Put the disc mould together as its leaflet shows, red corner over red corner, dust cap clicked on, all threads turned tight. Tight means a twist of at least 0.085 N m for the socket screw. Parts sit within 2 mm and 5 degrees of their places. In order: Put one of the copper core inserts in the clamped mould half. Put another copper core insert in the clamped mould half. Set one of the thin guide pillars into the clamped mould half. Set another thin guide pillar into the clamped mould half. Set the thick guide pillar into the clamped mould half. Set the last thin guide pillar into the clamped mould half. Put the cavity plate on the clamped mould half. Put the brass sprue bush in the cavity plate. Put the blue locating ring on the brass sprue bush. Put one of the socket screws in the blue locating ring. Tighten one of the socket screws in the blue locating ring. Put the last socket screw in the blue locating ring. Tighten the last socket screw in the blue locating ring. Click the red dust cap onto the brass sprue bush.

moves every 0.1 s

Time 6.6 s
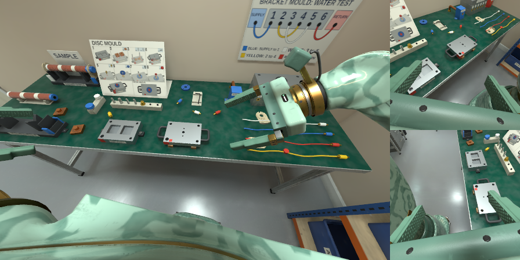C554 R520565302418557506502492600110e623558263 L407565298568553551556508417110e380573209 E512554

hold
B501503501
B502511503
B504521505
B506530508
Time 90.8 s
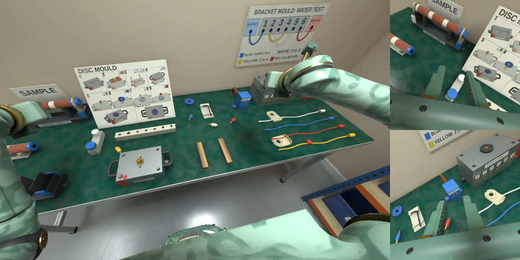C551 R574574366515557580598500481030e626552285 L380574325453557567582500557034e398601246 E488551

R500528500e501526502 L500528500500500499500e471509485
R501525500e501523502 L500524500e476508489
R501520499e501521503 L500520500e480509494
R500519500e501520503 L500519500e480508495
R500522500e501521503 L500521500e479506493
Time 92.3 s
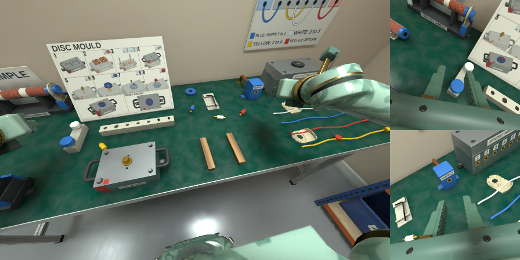C551 R576572353515557581598500481030e631550275 L383572312453557567582499558034e370570222 E488551

R499501501500500500540
R489504507500499500540
R477509515500497500536
R468513522500496500500
R464514524500495500500
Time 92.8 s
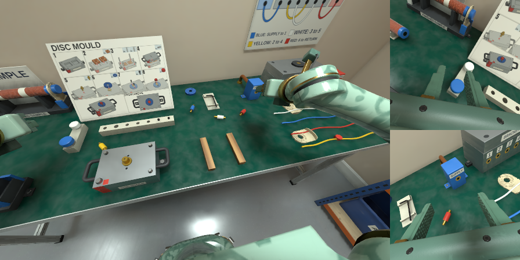C551 R568575359512558581599500485077e624559283 L383572312453557567582500558034e370570222 E488551

R458516527500494500500
R452518531500493499500
R448520534501492499500
R449520533501492500500
R450519532501492500500
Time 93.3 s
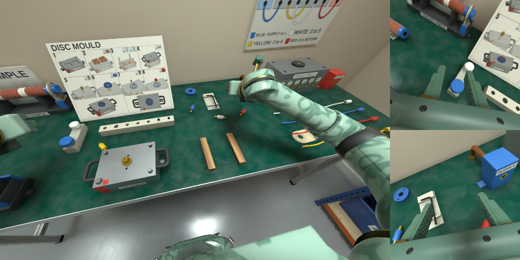C551 R542586376503558581600499497077e602573300 L383572312453557567582500558034e370570222 E488551

R450518533501493500500
R449520533500493500500
R449519533500492500500
R450519533501492500500
R452518531501492501500
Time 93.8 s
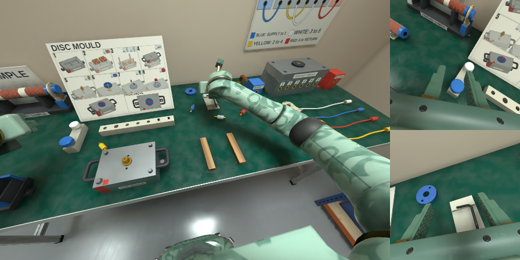C551 R515597395492558581599498511077e578575310 L383572312453557567582500558034e370570222 E488551

R456517528501493501500
R463514524501494500500
R472510518500495500500
R480506513
R489503507501498501500
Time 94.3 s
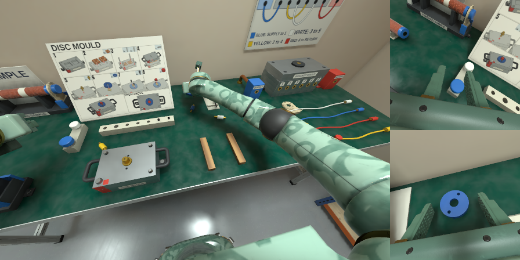C551 R496604407485559579598498520077e557571314 L383572312453557567582500558034e370570222 E488551

R497501502
hold
hold
hold
R500504505
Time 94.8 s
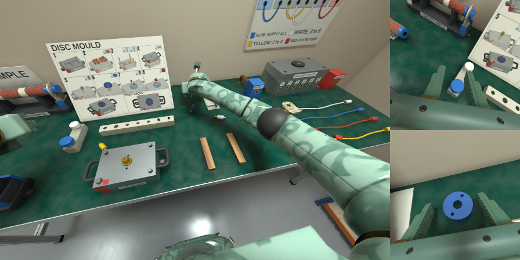C551 R495605407483558580598499521077e557571314 L383572312453557567582499558034e370570222 E488551

R499509509
R499510508500501500500
R500509506
R500507503500500500500
R500506501
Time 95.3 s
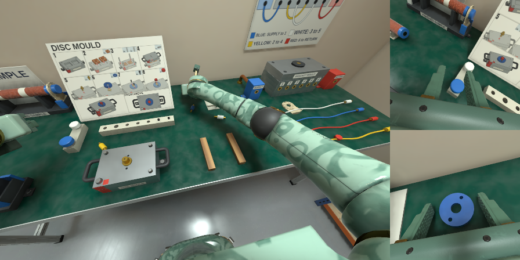C551 R495610411484558580598499520077e551570314 L383572312453557567582500558034e370570222 E488551

hold
R500501500
hold
R500499499500500500476
hold
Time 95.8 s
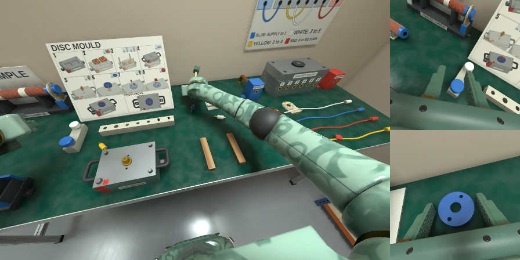C551 R494611411484558580598499521072e551571314 L383572312453557567582499558034e370570222 E488551

hold
hold
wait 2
R501488500500500500490
R501474500
R500458499
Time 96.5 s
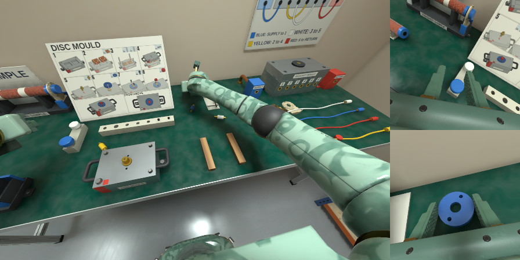C551 R495604411484558580598499520059e552569315 L383572312453557567582499558034e370570222 E488551

R499447496
R495444487500498500500
R490448475500496500500
R483464460500494500500
R478482449500492500500
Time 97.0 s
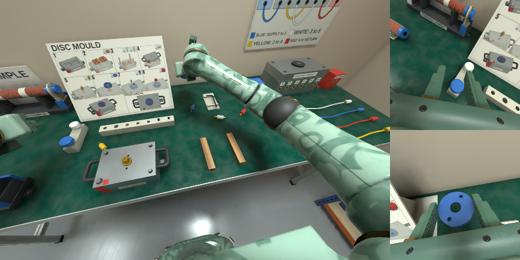C551 R489580398478558578596499527059e559564317 L383572312453557567582499558034e370570222 E488551

R475493443500491500500
R475497441500491500500
R474499440500491500500
R474499441499491501500
R474499440499490501500
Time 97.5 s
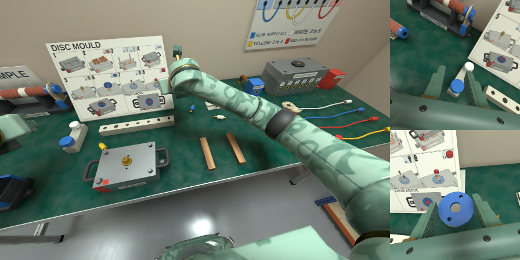C551 R475578366465558574590500543059e561571314 L383572312453557567582499558034e370570222 E488551

R474499440500490500500
R474498440500491500500
R474499439499491500500
R474499440499491500500
R474499440500491500500
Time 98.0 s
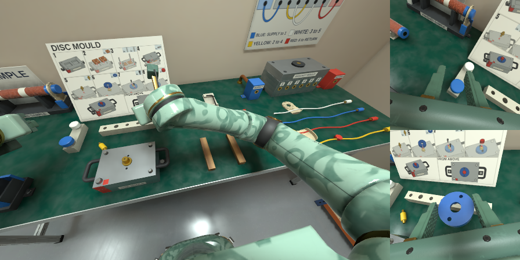C551 R461577334453558566581500558059e552577311 L383572312453557567582500558034e370570222 E488551

R474499439500490500500
R475498440500490500500
R477498445500492500500
R481499453500493500500e472508485
R485499462499494501500
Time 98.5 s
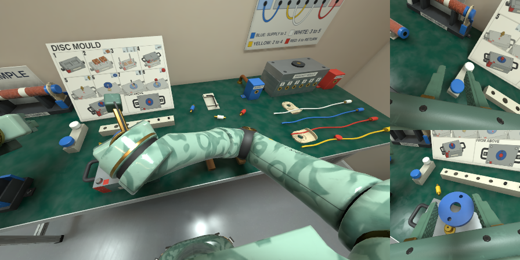C551 R449577305443558558571500570059e536581305 L383572312453557567582499558034e370570222 E488551

R489498473499496501500
R494499485500498500500
hold
hold
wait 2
R501498500 L500498499
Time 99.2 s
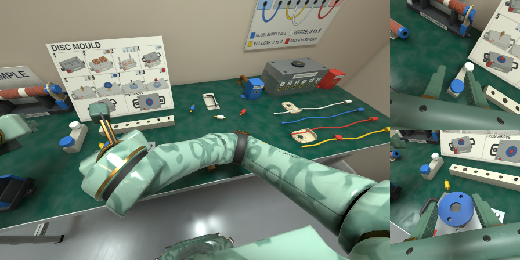C551 R447577300441558557569500572059e531582302 L383572312453557567582499558034e370570222 E488551

R501493499e503486505 L501492499e493476495
R500484498e506467509 L501483499501500501500e490456492
R501476498501500500500e508455509 L500476498e494454492
R501475498e509451509 L500475498e497461494
R500478499e510451508 L501479500e499469496
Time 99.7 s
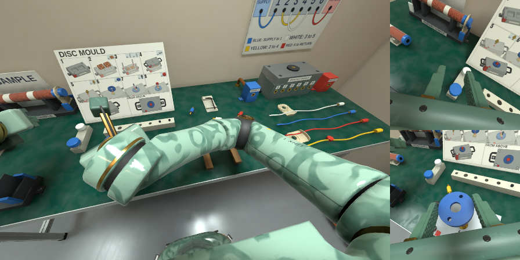C551 R446575304441557557569499572059e533572310 L382570316452556568582500558034e366560223 E488551

R500485501e511456506 L501486501e501477497
R500494501499499500500e508467507 Le500486498
Re504484506 L500499500499501500500
hold
hold
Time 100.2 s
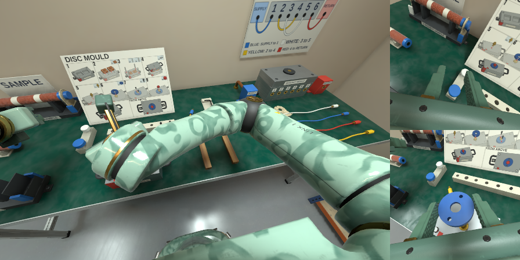C551 R445577306441558556569500573059e536563315 L382573318453557567582500557034e366558225 E488551

hold
R501506498
R501517499
R501528499
R501534498
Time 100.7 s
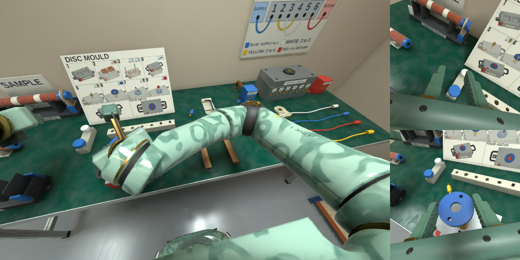C551 R446584306441558556569500572059e537566314 L382572318453557567582500557034e366558225 E488551

R501535498
R501532498500500500500
R501524498
R501516498
R501507498
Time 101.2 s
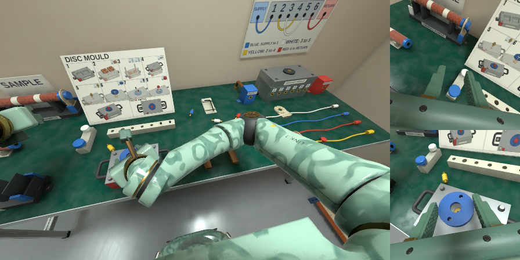C551 R446600305441558556569500572059e540573312 L382572318453557567582500557034e366558225 E488551

R501501499
hold
hold
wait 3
R500498499
hold
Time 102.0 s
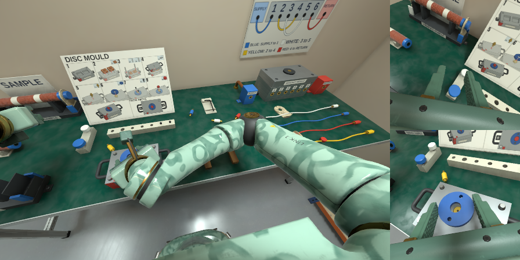C551 R446600305441558556569500572059e540574312 L382572318453557567582500557034e366558225 E488551

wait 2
R501500500
R501503500
R501504500
R500504500
R500504500500500499500
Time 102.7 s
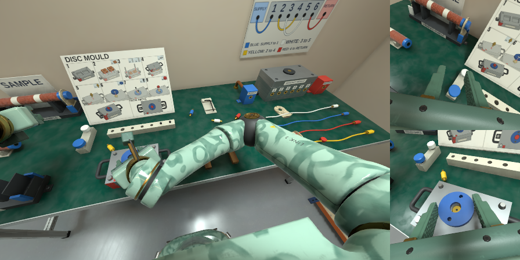C551 R446602305441558556569500572059e540574312 L382572318453557567582500557034e366558225 E488551

R500503500
R500502500
R501502499
R501503499
R500504500
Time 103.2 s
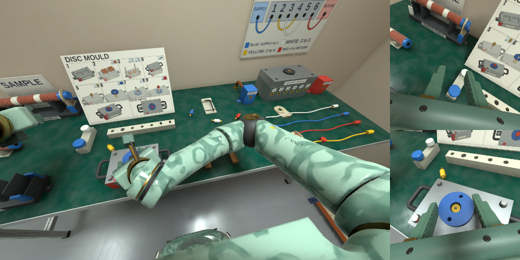C551 R446604305441558556569500572059e540575311 L382572318453557567582500557034e366558225 E488551

R500504500
R501504499
R501505499
R500505500
R500504500
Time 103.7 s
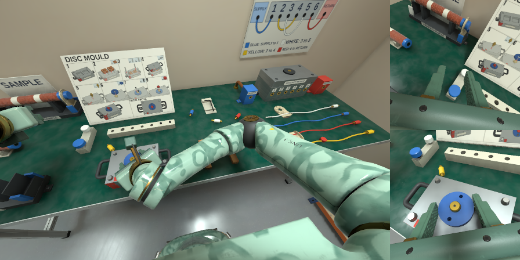C551 R446607306441558556569500572059e541576311 L382572318453557567582500557034e366558225 E488551

R501504499
R501503499
hold
hold
R500501499500500500518
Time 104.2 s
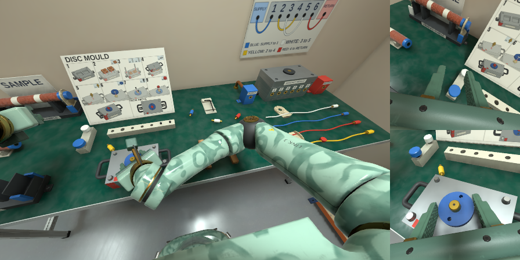C551 R446608306441558556569500572059e541576311 L382572318453557567582500557034e366558225 E488551

R500500499
R500499500
hold
hold
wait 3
R501490499 L511506505498496496488
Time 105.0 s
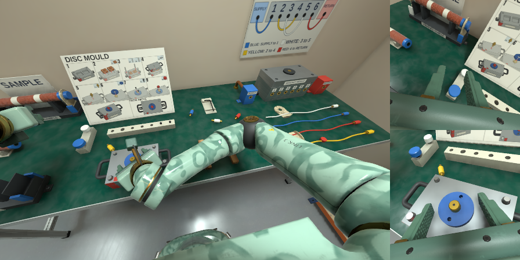C551 R446608306441558556569500572077e541576311 L382572318453557567582500557034e366558225 E488551

R503480500 L523513511496493492500
R516478508500503500500 L531517515494492490500
R531479515500507500500 L535518517493490489500
R543484521500510500500 L541519520492488487500
R551490525500512500500 L547522522491488486500e528501554
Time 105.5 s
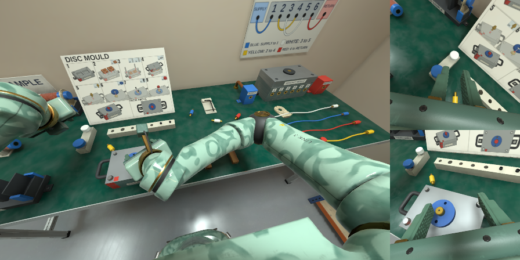C551 R458598311446558561575500566077e549574314 L398581327456573552570493571022e377570251 E488551

R555494527500513500500 L549524523491487485500e525486550
R556494527500514500500 L549523523491486485500e525481546
R556494527500514499500 L548523522491486485500e529489541
R556493527500513499500 L548523522492487484500e535498536
R557493527501513500500 L550523523492487483500e540504532
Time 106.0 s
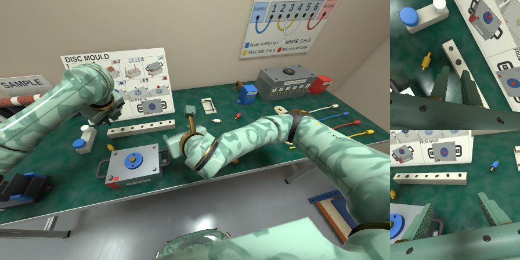C551 R485595324460558571587500549077e574573314 L422593339466589530550490586022e393565275 E488551

R556493527501513500500 L550522522491487484500e543505529
R556494527500514500500 L550522522491487484500e545506526
R557494527500514500500 L548522522492487484500e546506521
R556493526500513500500 L543520519493488486500e542505516
R557492525500513499500 L537517516495490488500
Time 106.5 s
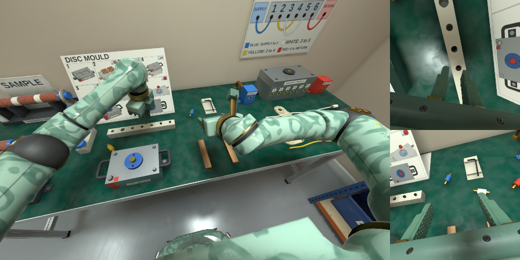C551 R518591340480558579597500524077e600565306 L451606352490599505523497597022e418567289 E488551

R556493525500513499500 L527512513497493491500
R555492526501513500500 L518508509498495494500
R555492525501513500500 L509505504499497496500
R555493524500512500500 L502502502
R552493523500512500500
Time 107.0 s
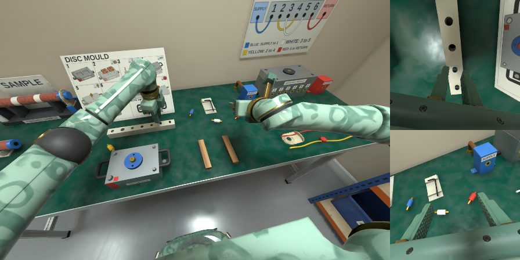C551 R546587353498557582600500502077e619555293 L459610356500600500514500599022e427566292 E488551

R546494520500511500500
R542494518500510500500
R538495516500509500500
R531495513501507500500
R521496508501505500500
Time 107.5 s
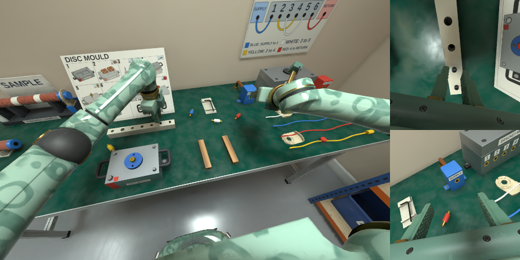C551 R571584364514557581598500483077e626550285 L459610356500600501514499599022e427566292 E488551

R511498504
hold
hold
hold
hold
R499500499
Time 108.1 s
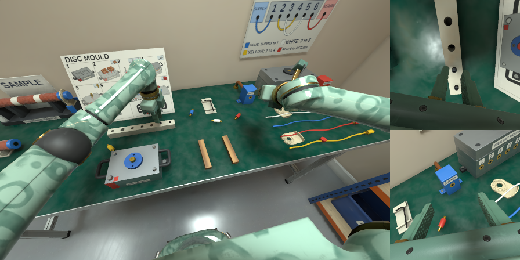C551 R574584365516557581598500480077e627549284 L459610356500600501514499599022e427566292 E488551

hold
hold
R500500499
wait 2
L500505499
L500510499
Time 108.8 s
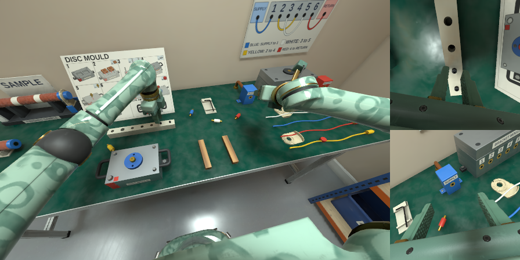C551 R574584365516557581598500481077e627550284 L459612356500600500514500599022e427566291 E488551

L500511500
L501508500
L500506499
L500505499
L500503500
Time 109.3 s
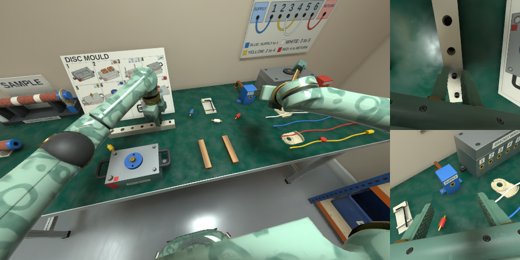C551 R574584365516557581598500481077e627550284 L459616356500600500514500599022e428569291 E488551

hold
hold
L500499499500499501485
hold
L500499499500500500500
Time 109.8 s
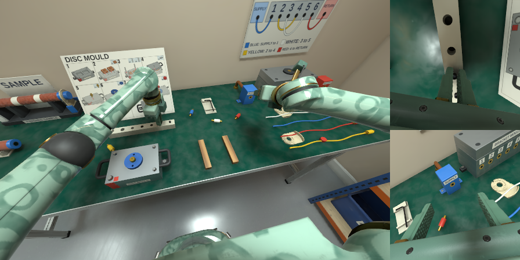C551 R574584365516557581598500480077e627550284 L459616356499600500514500599009e428569291 E488551

hold
L499500500500500500497
hold
L500499500500500500497
hold
hold
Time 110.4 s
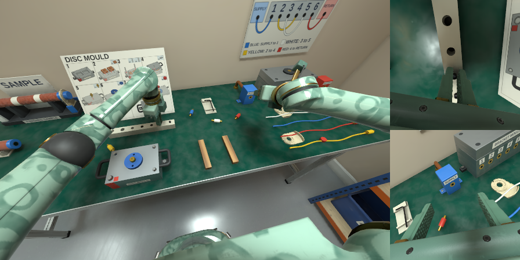C551 R574584365516557581598500481077e627550284 L459616356499600500514500599009e428568291 E488551

L500491499
L500482499
L500473499
L500467496500501500500
L495469482500506500500
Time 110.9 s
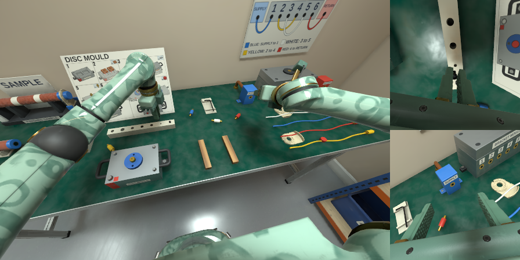C551 R574584365516557581598500481077e627550284 L459603355499600501516499599009e426564292 E488551

L488476465500512500500
L484487453499516500500
L483496446499518500500
L483501445498518500500
L483501446498518500500
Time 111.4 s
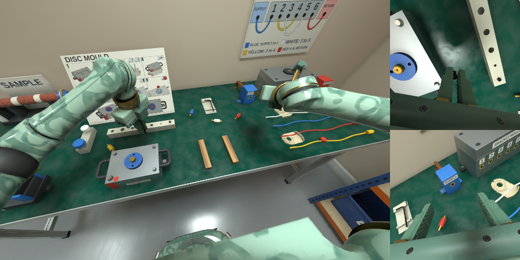C551 R574584365516557581598500481077e627550284 L450599328499600502545499589009e402566282 E488551

L484500449498517500500
L486501455498515500500e470494477
L491504467497511500500
L494505479498506500500
L497504490498503500500
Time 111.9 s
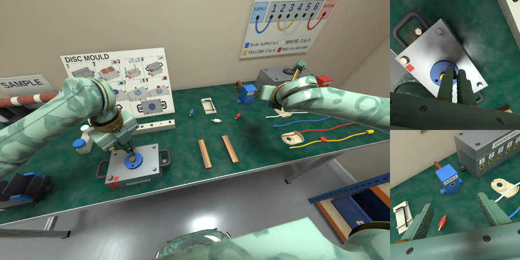C551 R574584365516557581598500481077e627550284 L445601311499600501562500578009e388566270 E488551

L499501497499501500500
hold
hold
L500501499
L501504499
L501505499
